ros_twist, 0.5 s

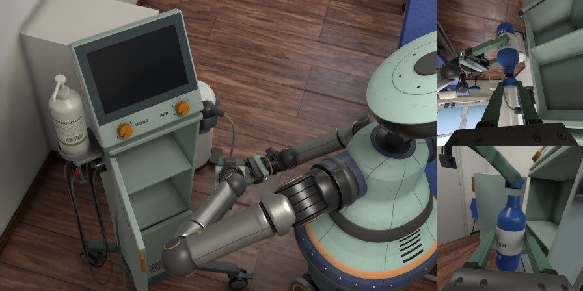R 408 184 851, 14 99 -3, 99 -14 0, 53. L 406 180 954, 68 -38 -63, 48 88 -1, 28. Camera -436 805 2414, 49 -35 -80, -51 -86 5

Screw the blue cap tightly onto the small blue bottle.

right_twist: {linear: {x: 0.000, y: 0.000, z: 0.000}, angular: {x: 0.00, y: 0.00, z: 0.00}}
right_gripper: {position: 0.048}
left_twist: {linear: {x: 0.002, y: -0.001, z: -0.006}, angular: {x: 0.00, y: 0.00, z: 0.00}}
left_gripper: {position: 0.023}
